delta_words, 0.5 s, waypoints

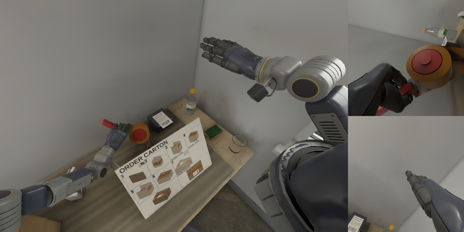R 131 286 404, -33 82 46, -47 -57 67, 28, tips 56 104 74, 26 140 101, 4 153 102, -18 145 98, -40 123 85. L -267 673 461, -14 50 85, -62 63 -47, 15, tips 14 -32 124, 17 -62 125, 3 -62 125, -12 -62 121, -28 -60 109. Base. Head -20 50. Camera 839, 0 77 64, 100 0 0

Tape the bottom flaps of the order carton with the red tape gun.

R right 0 close 1t500500500i500503496m500499501r499500500l500500499 L right 41 up 25 away 4 tipaway 10 cw 12 tipleft 9 close 15t503459478i503525489m502513494r500504498l501503499 B500500500 E499500
